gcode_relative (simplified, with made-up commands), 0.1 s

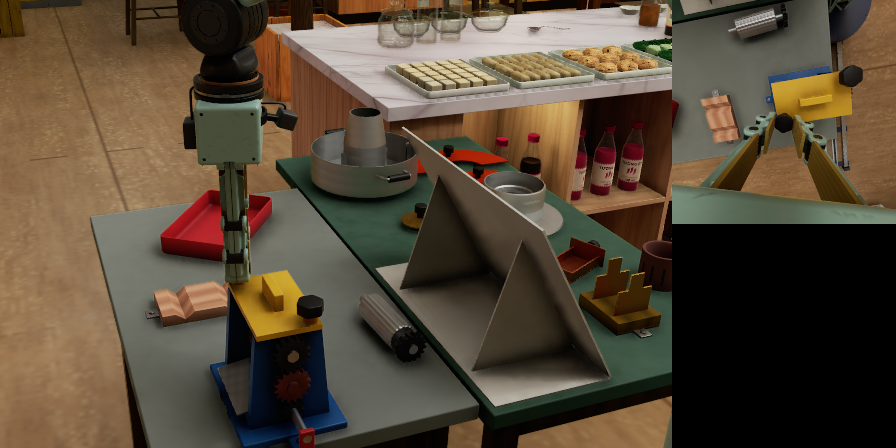R 577 -466 204, 0 0 -100, 29 96 0, 34. Base. Camera 811 558 756, -31 -85 -43, -94 34 1

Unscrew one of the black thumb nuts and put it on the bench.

G91 G1 X0.0 Y0.0 Z0.0 A0.0 B0.0 C8.5 S21.1
